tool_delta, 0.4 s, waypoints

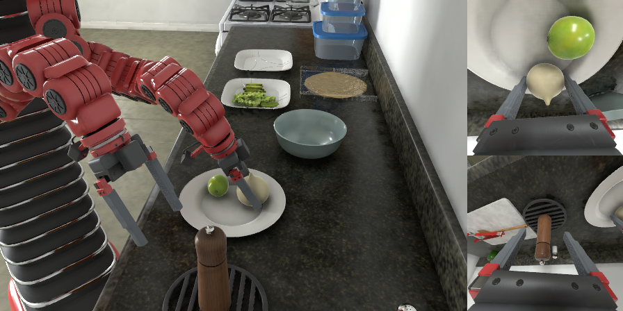R -129 453 478, 43 87 -25, 51 0 86, 80. L 35 587 708, 45 89 5, -11 0 99, 72. Camera 619, -1 57 82, 100 2 0

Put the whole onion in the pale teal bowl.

R500500500500500500501 L386588460504499507495
